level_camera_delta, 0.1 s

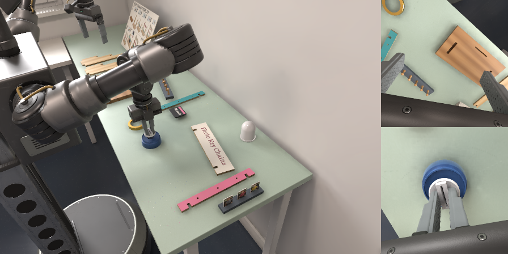R -198 646 791, 0 100 0, 88 0 47, 13. L -408 374 1064, 0 100 0, -80 -1 59, 110. Camera 710, -4 63 78, 100 6 0

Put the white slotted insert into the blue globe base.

R500510500500500500497 L500500500
